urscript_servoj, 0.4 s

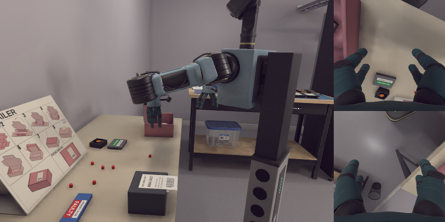R joints 26 69 -31 127 72 -98 -22, 374 -289 132, 0 0 -100, 37 93 0, 112, tips 19 -67 131, 19 66 131, -19 66 131, -19 -66 131. L joints 64 53 -74 116 77 -94 23, 408 189 120, -5 0 -100, -79 61 4, 85, tips 19 51 131, 19 -50 132, -19 -51 132, -19 50 131. Torso joints 771. Base. Camera -307 996 464, 60 -76 -25, -78 -62 3
servoj([0.4499, 1.2106, -0.5496, 2.2176, 1.2650, -1.7022, -0.3894]) # right
rq_move(0) # right
set_thumb([0.019, -0.067, 0.131]) # right
set_index([0.019, 0.066, 0.131]) # right
set_middle([-0.019, 0.066, 0.131]) # right
set_ring([-0.019, -0.066, 0.131]) # right
servoj([1.1206, 0.9289, -1.2829, 2.0189, 1.3454, -1.6367, 0.3941]) # left
rq_move(60) # left
set_thumb([0.019, 0.051, 0.131]) # left
set_index([0.019, -0.050, 0.132]) # left
set_middle([-0.019, -0.051, 0.132]) # left
set_ring([-0.019, 0.050, 0.131]) # left
set_torso([0.771])
set_base([0.000, 0.000, 0.0000])

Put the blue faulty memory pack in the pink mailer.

servoj([0.4513, 1.2088, -0.5508, 2.2170, 1.2631, -1.7043, -0.3889]) # right
rq_move(1) # right
set_middle([-0.019, 0.065, 0.131]) # right
servoj([0.9994, 1.3899, -1.2361, 2.1954, 1.4032, -1.4816, 0.4071]) # left
rq_move(63) # left
set_thumb([0.019, 0.049, 0.131]) # left
set_index([0.019, -0.050, 0.131]) # left
set_middle([-0.019, -0.050, 0.131]) # left
set_ring([-0.019, 0.050, 0.130]) # left
